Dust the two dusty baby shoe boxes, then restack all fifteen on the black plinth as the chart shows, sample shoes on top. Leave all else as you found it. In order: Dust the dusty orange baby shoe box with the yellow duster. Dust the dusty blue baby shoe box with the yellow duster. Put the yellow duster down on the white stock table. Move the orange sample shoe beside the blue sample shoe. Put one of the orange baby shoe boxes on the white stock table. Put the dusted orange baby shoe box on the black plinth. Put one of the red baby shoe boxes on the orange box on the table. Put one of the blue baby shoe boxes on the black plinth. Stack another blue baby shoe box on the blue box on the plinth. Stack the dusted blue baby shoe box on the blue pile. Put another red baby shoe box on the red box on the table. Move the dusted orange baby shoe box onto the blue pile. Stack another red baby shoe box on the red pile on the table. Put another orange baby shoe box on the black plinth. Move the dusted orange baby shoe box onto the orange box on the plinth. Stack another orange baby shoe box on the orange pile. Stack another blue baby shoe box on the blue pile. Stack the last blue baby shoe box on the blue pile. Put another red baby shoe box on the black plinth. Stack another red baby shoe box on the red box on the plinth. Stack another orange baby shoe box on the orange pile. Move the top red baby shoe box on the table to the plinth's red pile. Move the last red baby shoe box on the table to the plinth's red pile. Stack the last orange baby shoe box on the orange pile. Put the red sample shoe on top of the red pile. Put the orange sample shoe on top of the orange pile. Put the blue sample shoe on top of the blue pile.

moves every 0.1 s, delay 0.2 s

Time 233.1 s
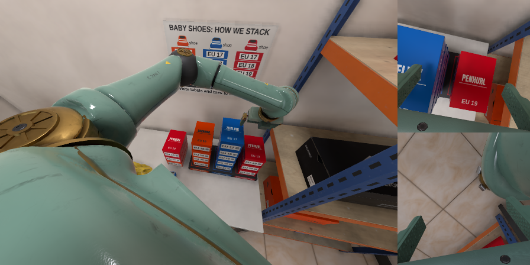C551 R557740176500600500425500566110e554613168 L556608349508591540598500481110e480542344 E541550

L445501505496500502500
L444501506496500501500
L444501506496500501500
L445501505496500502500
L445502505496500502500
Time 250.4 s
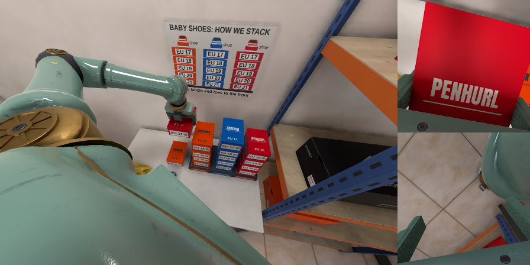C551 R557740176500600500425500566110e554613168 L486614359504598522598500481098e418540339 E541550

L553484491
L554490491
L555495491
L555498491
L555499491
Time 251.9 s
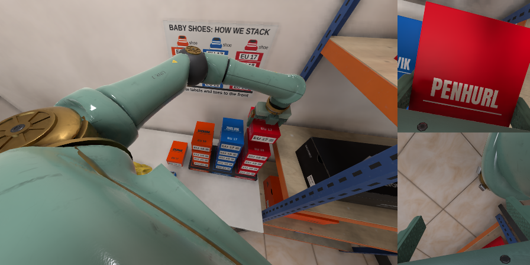C551 R557740176500600500425500566110e553613169 L569612346503598521598501481098e498545334 E541550

L499526501
L498518501
L499510501
L499507501500500500512
hold
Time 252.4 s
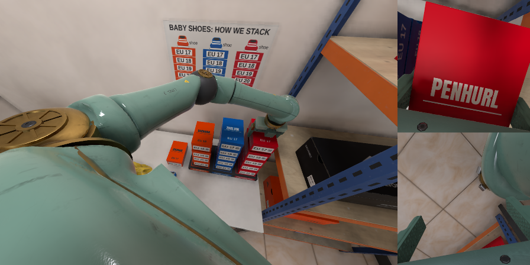C551 R557740176500600500425500566110e553613168 L572628346504598521598500481098e501554331 E541550

hold
hold
L500500500
hold
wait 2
L499491499
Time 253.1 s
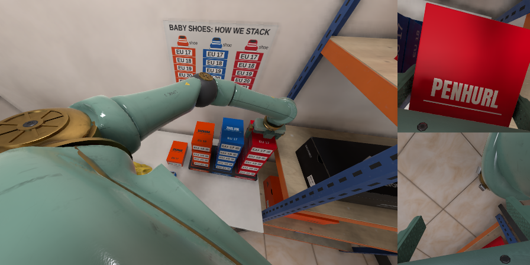C551 R557740176500600500425500566110e553613168 L572629346504598521598500481110e501554331 E541550

L499481499
L499466500e496477507
L495458497
L484462487
L470473476498500501500
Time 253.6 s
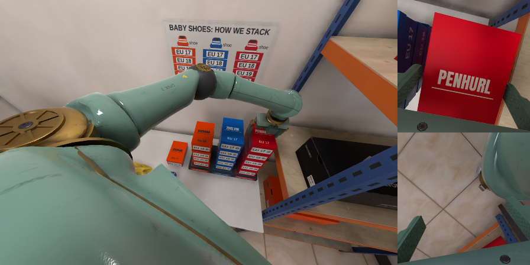C551 R557740176500600500425500566110e553613169 L571616345504598522598500481110e499546334 E541550

L460485470497500501500
L454495468497500501500
L451500470497500502500
L449501472497500502500
L448503475496500502500
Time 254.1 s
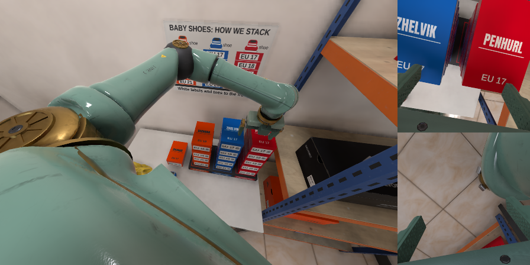C551 R557740176500600500425500566110e554613169 L551609331504598519598499481110e483538343 E541550

L447506479496500502500
L445508485496500502500
L444510491496500501500
L444511497496500501500
L444512503496499502500
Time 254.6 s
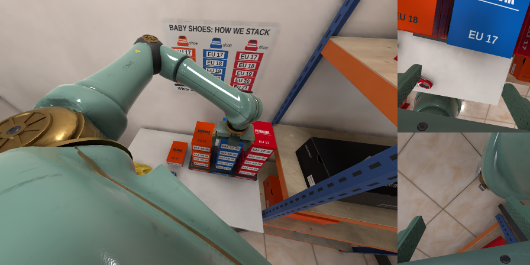C551 R557740176500600500425500566110e553613169 L523612322503599513598499481110e461538348 E541550

L446511510497500502500
L447511516497500501500
L450511522497500501500
L452511527497500501500
L456510532497500501500
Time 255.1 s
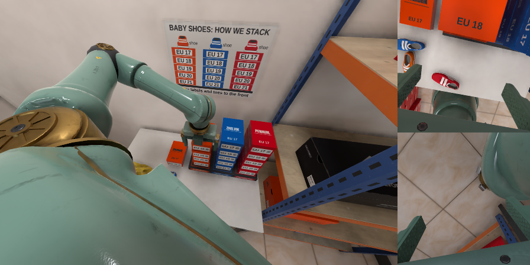C551 R557740176500600500425500566110e554613169 L495618328502600507598499481110e428542343 E541550

L459509536498500501500
L462509539498500501500
L465512540498500501500
L470523537
L477534531499500501500
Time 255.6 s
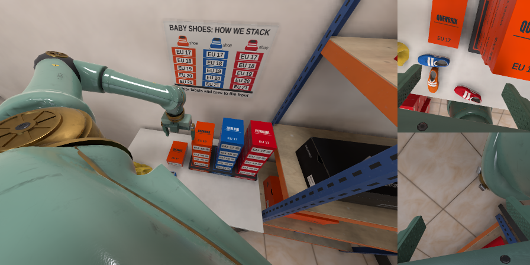C551 R557740176500600500425500566110e554613169 L472625349501600501598500481110e408542332 E541550

L484544523
L489550517500500500500e518509512
L492553512500500500500
L495553509
L498555504
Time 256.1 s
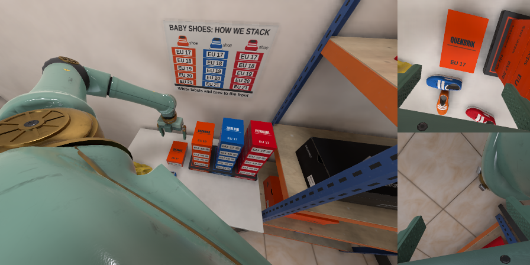C551 R557740176500600500425500566110e554613169 L465647359500600500598500481110e414547336 E541550

L500554501
L501547499
L502537498
L502520499
L502507499
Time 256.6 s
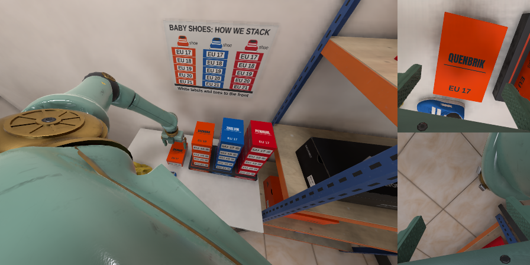C551 R557740176500600500425500566110e554613169 L464673360500600499598500481110e426560340 E541550

hold
hold
hold
hold
L500510500
L501521500500499500500
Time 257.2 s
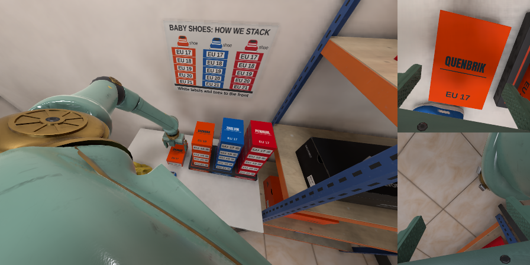C551 R557740176500600500425500566110e554613169 L464674360500600500598500481110e428561340 E541550

L501530500e520520500
L501533500
L500529500
L499522499
L500514500
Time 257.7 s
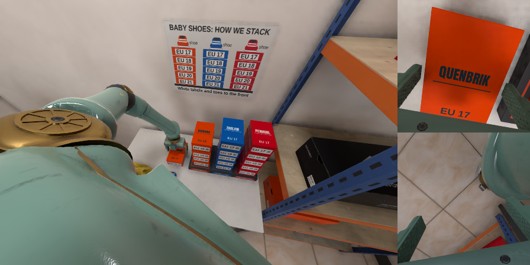C551 R557740176500600500425500566110e554613168 L465688360500600499598500482110e436571338 E541550

L500510500
L500507500
L500504500
hold
hold
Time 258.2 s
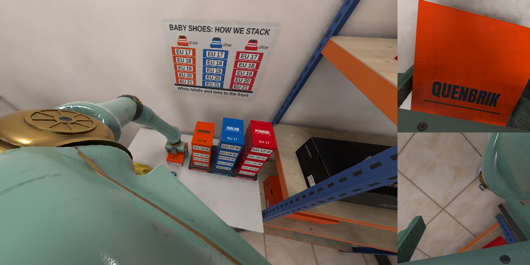C551 R557740176500600500425500566110e554613168 L464694360500600500598500482110e439576337 E541550

L500500500500500500491
hold
hold
L500500500500500500493
hold
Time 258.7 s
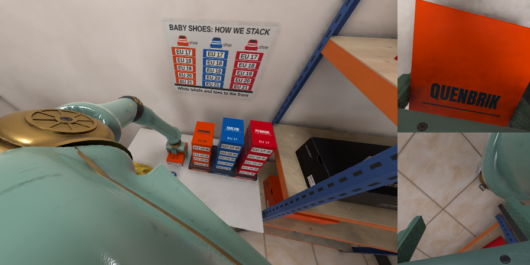C551 R557740176500600500425500566110e554613168 L464694360500600500598500482101e439576337 E541550

hold
L500499500
L500495500
L500489500
L500484500
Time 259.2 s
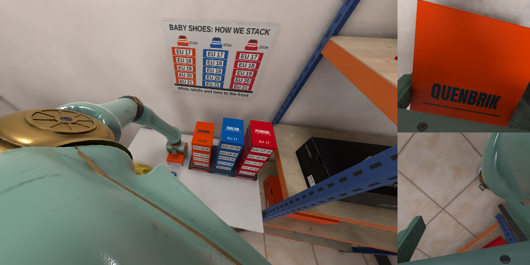C551 R557740176500600500425500566110e554613168 L464694360500600500598500482098e439575337 E541550

L499482500
L499484499
L500487500
L501492500
hold
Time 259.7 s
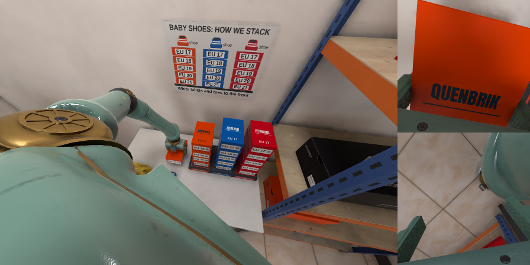C551 R557740176500600500425500566110e554613168 L464686360500600500598500482098e434569339 E541550

hold
hold
L500488500
L500476500e489480504
L499462500
L499453499
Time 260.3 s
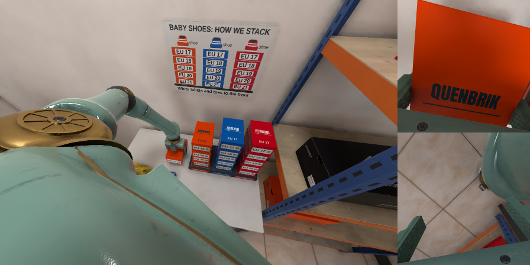C551 R557740176500600500425500566110e554613168 L464682360500600500598500482098e432565340 E541550

L500448500
L501447500
L502447499
L503446499
L506447499
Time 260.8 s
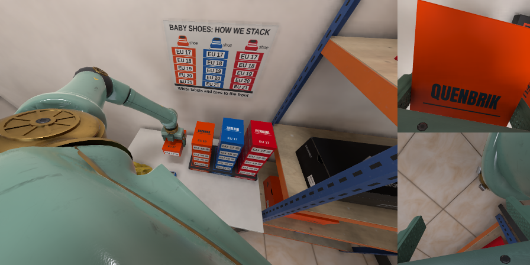C551 R557740176500600500425500566110e554613168 L465654360500600500598500482098e417550337 E541550

L509448499
L513448499
L517450499
L528461498
L541474496e527491518
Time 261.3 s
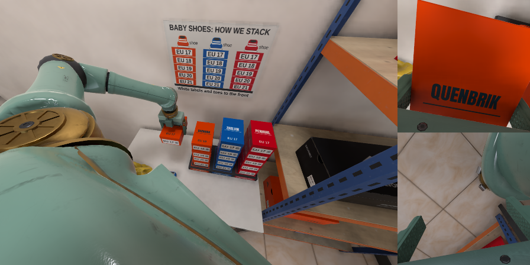C551 R557740176500600500425500566110e554613168 L469629360500600500598500482098e410542334 E541550

L550485495
L553492496
L552498495
L548503495
L533513496
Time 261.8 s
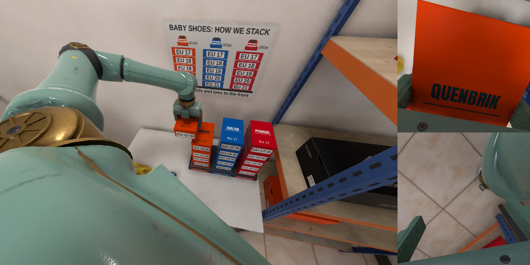C551 R557740176500600500425500566110e553613168 L492619358499600500598500482098e429540344 E541550

L518520498
L507519499
L502514500
L500508500
L500505500500500500512
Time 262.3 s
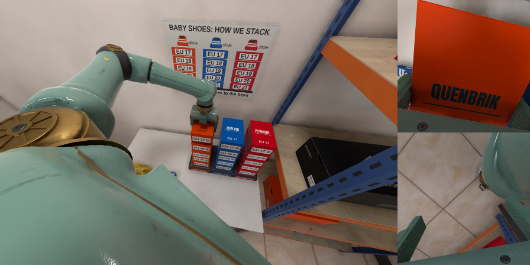C551 R557740176500600500425500566110e554613168 L505628356500600500598500482098e440544346 E541550

hold
hold
hold
hold
hold
L500491499
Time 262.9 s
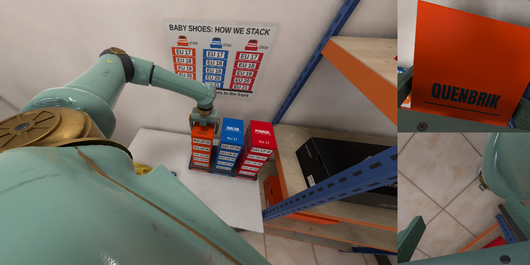C551 R557740176500600500425500566110e554613168 L505629357500600500598500482110e440544346 E541550

L500480499
L500466498
L500456493500497500500
L502462475500488500500e495479499
L503475456500479500500e500480500
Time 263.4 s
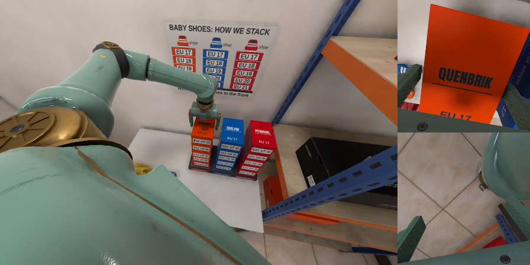C551 R557740176500600500425500566110e554613168 L505616355500600500599500483110e437539346 E541550

L502488444499472501500e504487500
L497497440499469501500
L490503441499467501500
L484510444499468500500
L481525452499472500500
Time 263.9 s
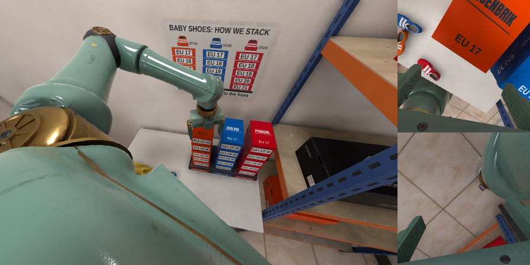C551 R557740176500600500425500566110e553613169 L505610328500600501595500532110e438533346 E541550

L479540461499476501491
L479548470499479501500
L479550475499482500500
L478551477499483499491
L476550478499483499500e490541491
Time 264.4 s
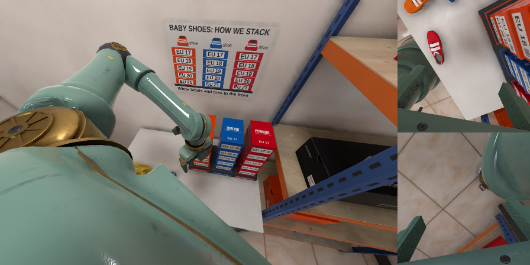C551 R557740176500600500425500566110e553613169 L494630309499600501572500569101e441545346 E541550

L474550480500483500491e486541489
L472550481500483500500
L471549483500484500493
L471548484500484499500
L474540487500487499500
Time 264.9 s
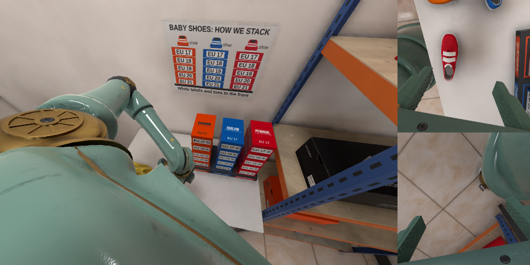C551 R557740176500600500425500566110e554613168 L479660298499600500545500589076e435565341 E541550

L479530490499490500500
L488517495499494500500
hold
hold
hold
